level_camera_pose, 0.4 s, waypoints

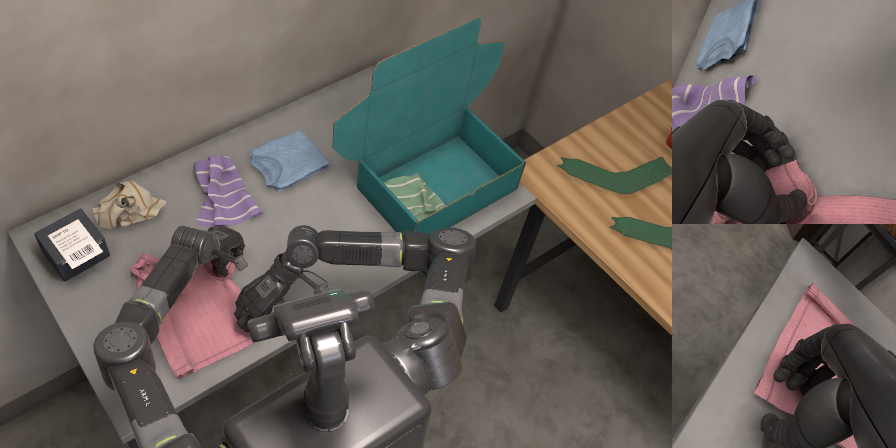R -108 1544 877, -4 100 -3, -82 -5 -57, 32, tips 15 24 124, 21 70 126, 4 70 125, -13 71 122, -28 73 109. L -193 1543 1033, -1 100 -2, -42 -2 -91, 31, tips 15 -24 124, 21 -70 126, 4 -70 125, -13 -71 122, -28 -73 109. Base. Camera 1560, 3 80 60, 100 -3 0
R473886469496600497418495443032t500500500i500500500m500500500r500500500l500500500 L452886508499600498458498409031t500500500i500500500m500500500r500500500l500500500 B500500500

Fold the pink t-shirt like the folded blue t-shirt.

R473887469495600497418494443019t500504500i500490500m500491500r500491500l500491500 L452886508500600499458499409015t500492500i500511500m500509500r500510500l500509500
